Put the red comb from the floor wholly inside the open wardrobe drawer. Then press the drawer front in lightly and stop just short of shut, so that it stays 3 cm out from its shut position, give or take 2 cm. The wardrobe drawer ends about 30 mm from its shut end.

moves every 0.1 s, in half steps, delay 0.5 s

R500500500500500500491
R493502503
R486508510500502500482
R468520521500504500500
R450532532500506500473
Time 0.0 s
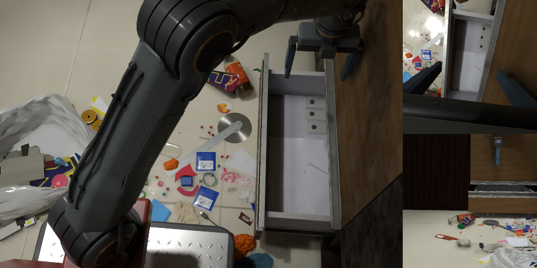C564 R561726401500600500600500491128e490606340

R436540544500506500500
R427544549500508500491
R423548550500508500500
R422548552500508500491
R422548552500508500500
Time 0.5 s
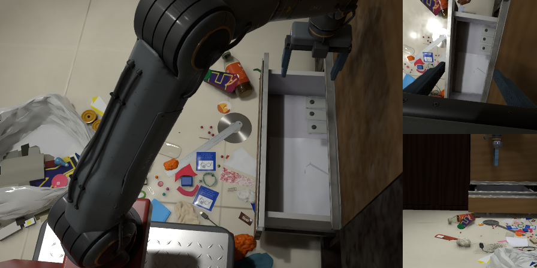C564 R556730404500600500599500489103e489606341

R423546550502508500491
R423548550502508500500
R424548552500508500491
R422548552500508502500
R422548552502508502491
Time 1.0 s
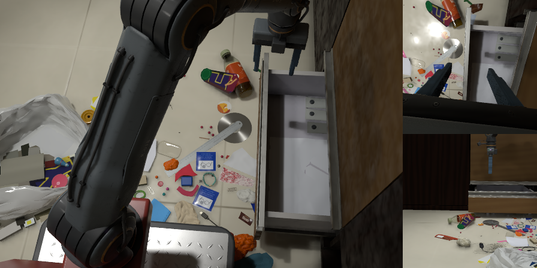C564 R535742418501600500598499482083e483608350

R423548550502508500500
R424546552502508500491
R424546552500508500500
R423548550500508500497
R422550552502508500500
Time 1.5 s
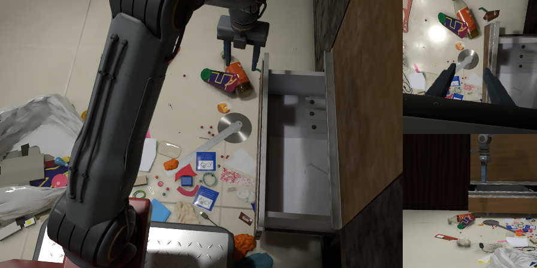C564 R514756432501600500597499474056e477613362

R425550550502508502500
R425550550502508502500
R427552551502508500500
R427556551500508500500
R427558549500508500500
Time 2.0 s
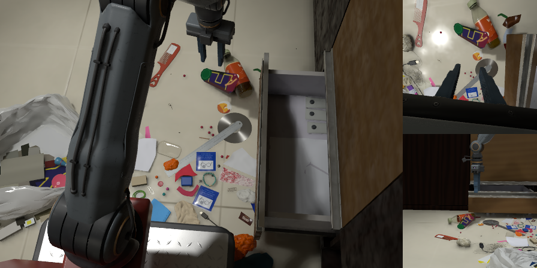C564 R492769446501600499594499466044e468622374

R429560547502508500500
R431562547502508500500
R434566546502506500500
R436570542
R443576539
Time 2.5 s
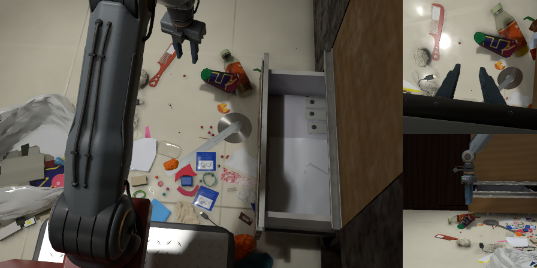C564 R472784459501600499591499459044e459635386

R448582534
R461586526
R475584518
R488568510
R493544505
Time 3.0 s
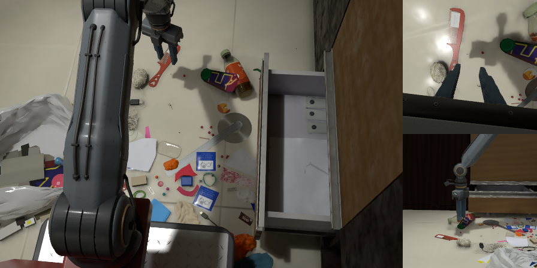C564 R453802471501600500589499455044e448653397

R497522504
R500510500
hold
hold
hold
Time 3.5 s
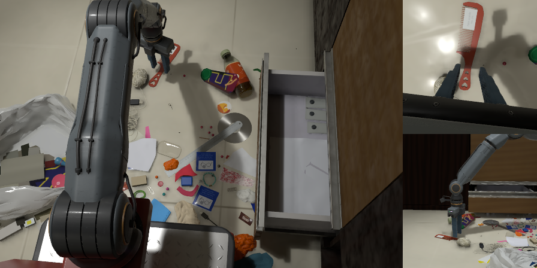C564 R445822477501600500589499455044e443676402

R500502502
R498506502
R496510499
R498510502
R498512502
R498512500
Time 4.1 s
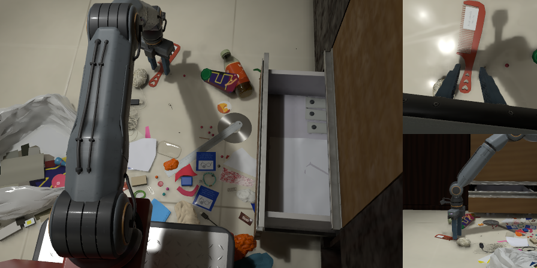C564 R445824477500600500589500455044e443678402

R498512500
R500510500
R500500500
hold
hold
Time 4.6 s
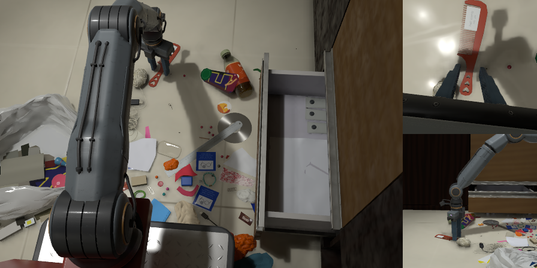C564 R444827477500600500589500455044e443681403

hold
hold
hold
R500500500500500500460
R500500500500500500460
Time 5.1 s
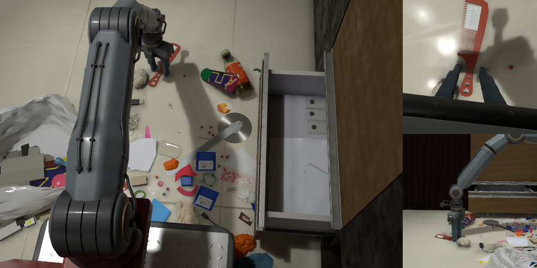C564 R444828477500600500589500455044e443682403

R500500500500500500460
R500500500500500500464
hold
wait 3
R500488500
R502470500
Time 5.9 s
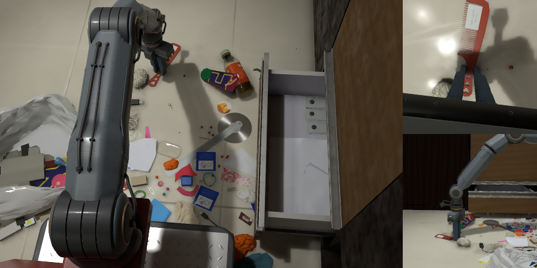C564 R444828477500600500589500455019e443682403

R502444498500498500500
R505422493
R512404486498496500500
R520400477498494500500
R528402468498492500500
R535406461498492502500
R542412452498494502500
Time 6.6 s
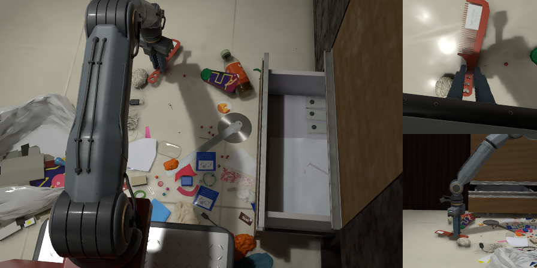C564 R444819477500600501590500455019e443675402

R548420445498494500500
R555432440498494500500
R557440435498494500500
R563450427498492500500
R567460424498492500500
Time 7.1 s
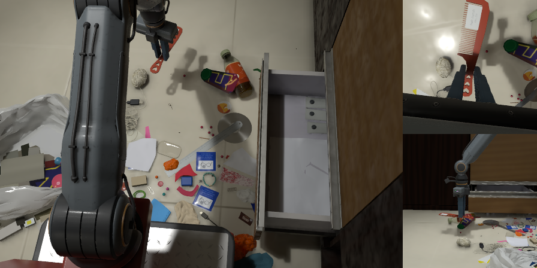C564 R452793469500600501592501461019e446649395

R568470422498494500500
R570474422498494498500
R570480422498494498500
R570484420498494500500
R570484420498492500500
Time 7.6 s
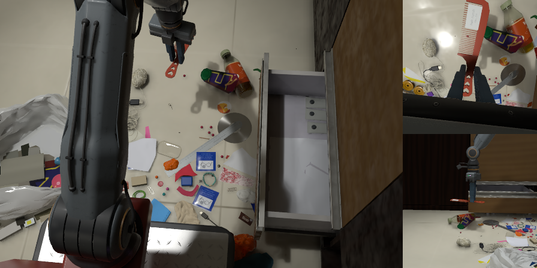C564 R468776451500600501594501467019e455628382

R570484420498492500500
R570484420500494500500
R572484421500494498500
R572484421498494498500
R570486420498494500500
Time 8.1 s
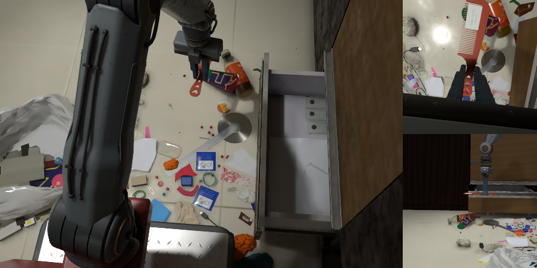C564 R488770430500600500596500473019e465616370

R570484420498494500500
R570484420498492498500
R570484420498492498500
R572486423498494500500
R572490423498494500500
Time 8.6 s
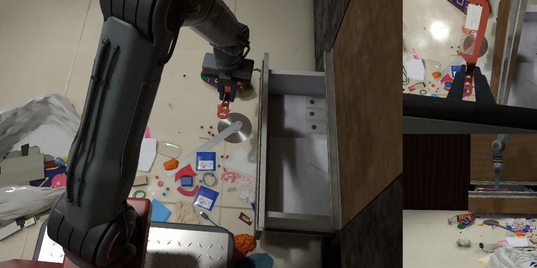C564 R508765408500600501598500479019e475609357

R570496422498494498500
R568504422498494498500
R567514426498494498500
R562528431500494500500
R557544438
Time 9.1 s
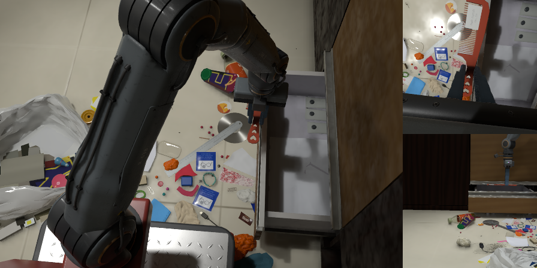C564 R527761386499600500599501486019e484604344

R547562451
R533574463498500498500
R520582477
R510586489
R503588496
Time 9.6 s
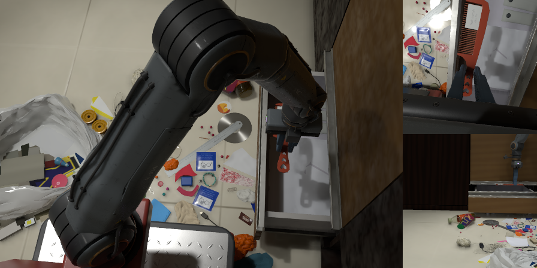C564 R546765366499600501600501491019e495606334

R502586500
R500584502
R498578500
R500558500
R500536500
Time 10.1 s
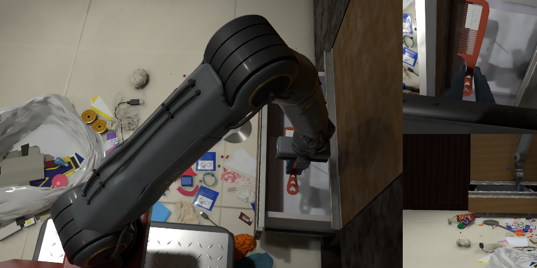C564 R552787359499600500600501491019e510620336

R502516502
hold
R500500500
hold
hold
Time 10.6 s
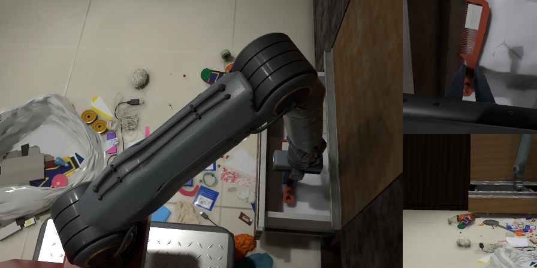C564 R553807359500600500600500491019e521636341

R500502500
R500508500
R500512500
R498512500
R498510500
R500510500
R500500500
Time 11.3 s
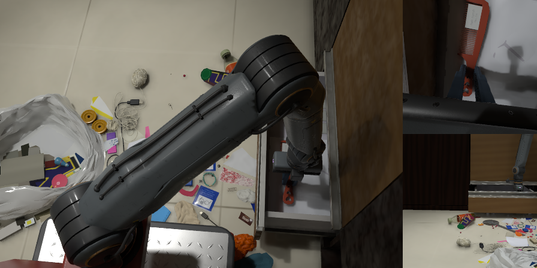C564 R553809359500600500600500491019e522638342

hold
R500500500
hold
hold
hold
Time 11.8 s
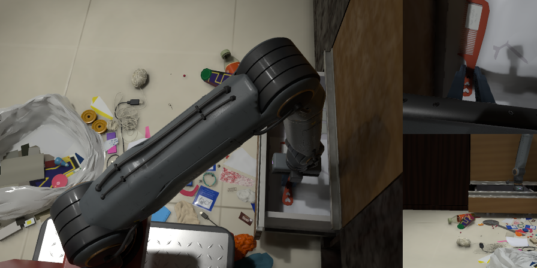C564 R553811359500600500600500491019e523640342

hold
R500500500500500500514
R500498500
R500498500500500500521
hold
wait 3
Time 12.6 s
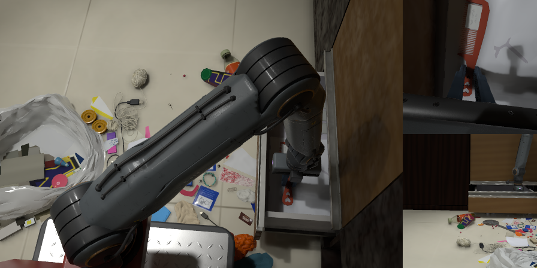C564 R553811359500600500600500491019e523640342

hold
R500486500
R500468500
R500440500
R500418500
R502402500499500496500
R500394500495500493500
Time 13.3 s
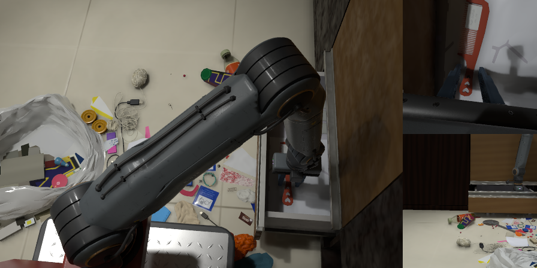C564 R553811359500600500600500491040e523640342

R493392503493500493500
R487394508493500491500
R467406517494502489500
R446424530494502489500
R426454541493500491500
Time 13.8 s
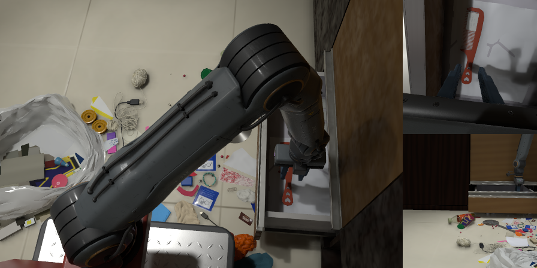C564 R553794359502600500600498491040e514626338

R415482549493500491500
R409498550493502491500
R409502550494502489500
R411518550494500489500
R418538545493500491500
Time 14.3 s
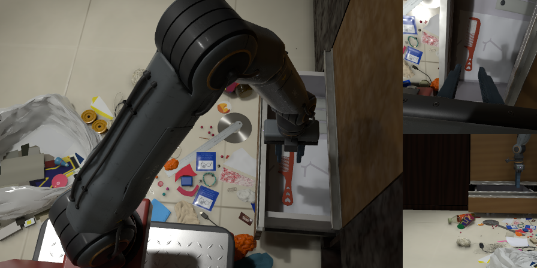C564 R546767363512599495599488491040e493606335

R438566532493502491500
R460588522495502491500
R484598510495502491500
R506594501495502491500
R523576498499500494500
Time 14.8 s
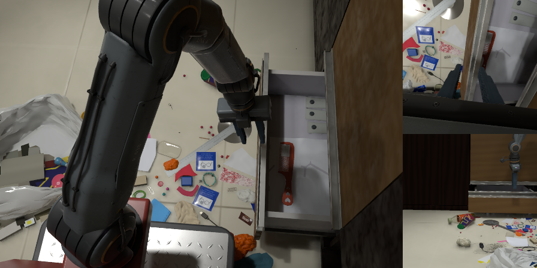C564 R521766376522597489597477492040e477603346

R535554496501500496500
R541528497
R539510496
R537500498
R535500498
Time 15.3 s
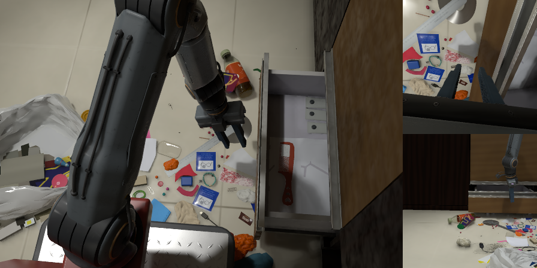C564 R512789381531593482594467492040e478620369

R545500495
R556498495
R560500496
R560500496
R560498496
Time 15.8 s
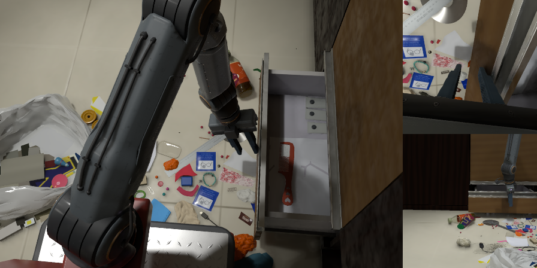C564 R522796380532593482594466492039e486628371

R560498496
R560498496
R560500496
R560500496
R558498495
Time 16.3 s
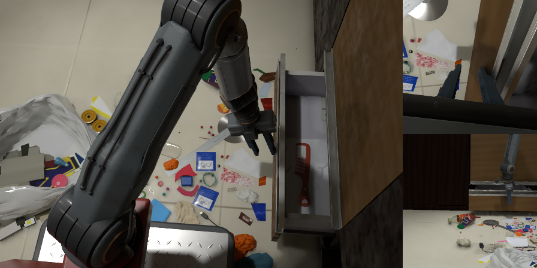C564 R536796379532593482594466492040e494629366

R549498496
R541498499
R535498500
R531500499
R524498500
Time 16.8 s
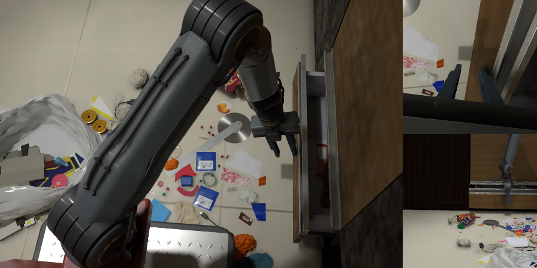C564 R552796377532593482594466492040e502632362

R520498501
hold
hold
R502498502
hold
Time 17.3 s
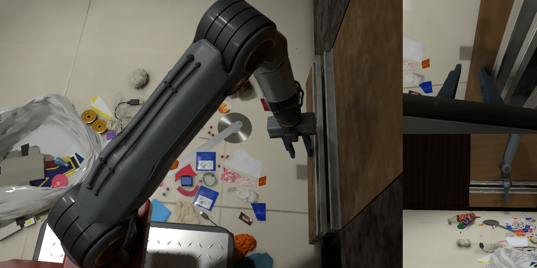C564 R563796376532593482594466492040e507635359

R500498502
R489492504
R475484504
R453474504
R434464507
R424458508
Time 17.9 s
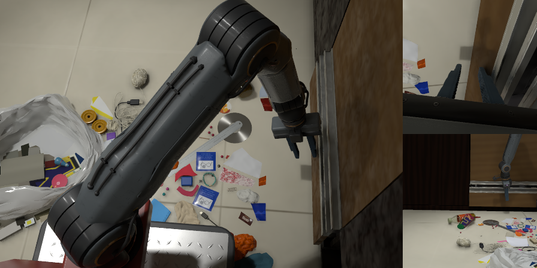C564 R565796376532593482594466492040e508635358

R426460506
R444470505
R465482502
R484492499
hold
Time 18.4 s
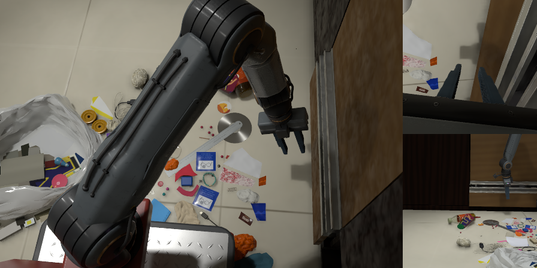C564 R554789378533593483593465492040e502629359

hold
hold
hold
hold
hold
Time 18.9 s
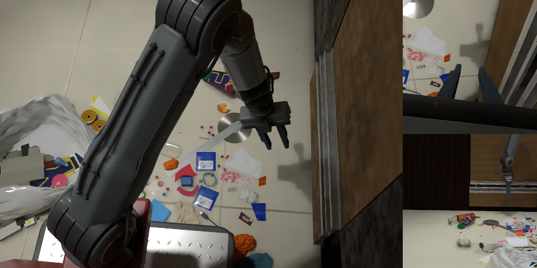C564 R543784378533593483593465492040e493621359

hold
hold
hold
hold
hold
